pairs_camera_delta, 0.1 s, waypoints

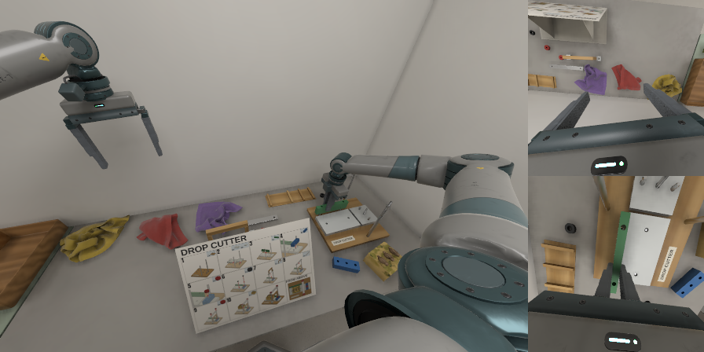R 305 149 856, 0 77 64, 27 62 -74, 16. L -379 -55 508, 0 77 64, -89 30 -35, 128. Base. Camera 1570, 0 -76 -65

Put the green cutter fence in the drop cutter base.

R: position x=+0 y=+8 z=+7 rotation rx=+0.4 ry=+0.1 rz=+0.6 grip=-9 | L: position x=+0 y=+0 z=+0 rotation rx=+0.1 ry=+0.0 rz=+0.0 | base forward=-1 left=+0 turn_left=+0.0
